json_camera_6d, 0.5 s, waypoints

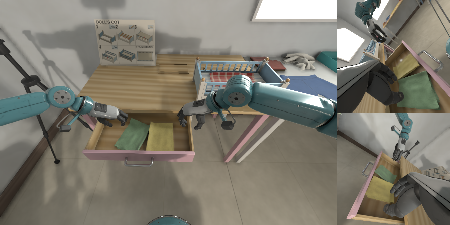R 85 50 526, 0 66 75, -92 -30 26, 34, tips 15 22 124, 21 71 125, 4 72 125. L -228 48 578, 1 50 86, -99 15 -8, 34, tips 15 -22 124, 21 -71 125, 4 -72 125. Base. Head 0 49. Camera 1312, 0 -66 -75
{"right": {"position": [0.085, 0.050, 0.526], "rotation": [-0.398, 0.691, -0.604, -0.917, -0.299, 0.263], "gripper": 0.034, "thumb": [0.015, 0.022, 0.124], "index": [0.021, 0.071, 0.125], "middle": [0.004, 0.072, 0.125]}, "left": {"position": [-0.228, 0.048, 0.578], "rotation": [0.170, 0.851, -0.497, -0.985, 0.150, -0.081], "gripper": 0.034, "thumb": [0.015, -0.022, 0.124], "index": [0.021, -0.071, 0.125], "middle": [0.004, -0.072, 0.125]}, "base": [0.000, 0.000, 0.000], "head": [-0.001, 0.849]}

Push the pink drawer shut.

{"right": {"position": [0.199, 0.042, 0.510], "rotation": [-0.633, 0.581, -0.512, -0.774, -0.472, 0.422], "gripper": 0.035, "thumb": [0.015, 0.022, 0.124], "index": [0.021, 0.071, 0.125], "middle": [0.004, 0.072, 0.125]}, "left": {"position": [-0.227, 0.093, 0.542], "rotation": [0.180, 0.879, -0.441, -0.984, 0.162, -0.080], "gripper": 0.034, "thumb": [0.015, -0.022, 0.124], "index": [0.021, -0.072, 0.125], "middle": [0.004, -0.072, 0.125]}, "base": [0.000, 0.000, 0.000], "head": [-0.001, 0.849]}
